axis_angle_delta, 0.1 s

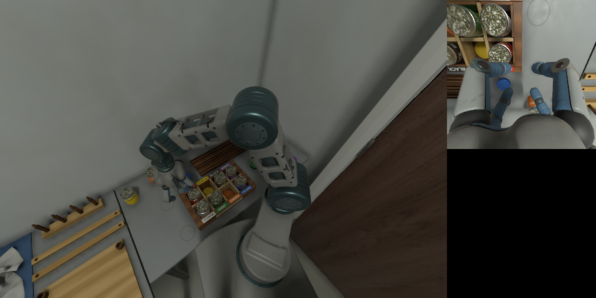R 375 219 128, 0 0 -100, 44 90 0, 61, tips 0 -40 157, 40 0 157, 0 40 158, -40 0 157. Base. Camera 13 139 756, 61 -20 -77, -31 -95 0

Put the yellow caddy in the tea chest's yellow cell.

position: 2.0 5.3 -0.1; rotation: 0.63 -0.76 -0.16 0.2; gripper: 6.2; thumb: 0.0 -0.1 0.0; index: 0.1 0.0 0.0; middle: 0.0 0.0 0.0; ring: -0.1 0.0 0.0
base: 0.0 0.0 0.0
